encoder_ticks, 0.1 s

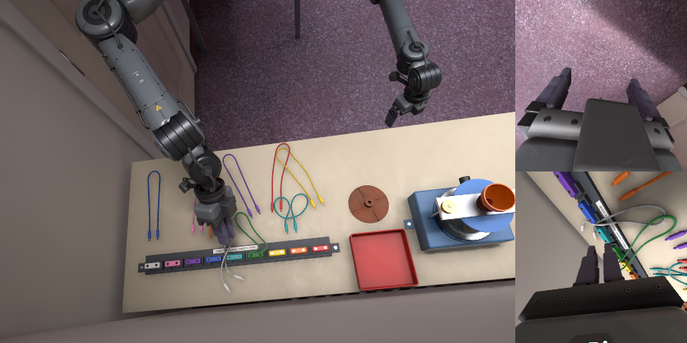R joints 84 74 -98 88 -43 -18 52, 600 -553 870, 58 -17 -79, -54 64 -54, 14. L joints 5 -1 -17 89 6 -94 12, 444 130 629, 0 0 -100, 0 -100 0, 94. Torso joints 340. Base. Camera 791 -454 1638, -37 5 -93, 43 89 -12
3006,2891,938,3044,1559,1839,2634,14,2100,2036,1851,3059,2113,984,2181,94,340,0,0,2048

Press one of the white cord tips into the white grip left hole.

3063,2887,867,2988,1595,1914,2297,14,2099,2036,1851,3061,2113,982,2181,94,339,0,0,2048
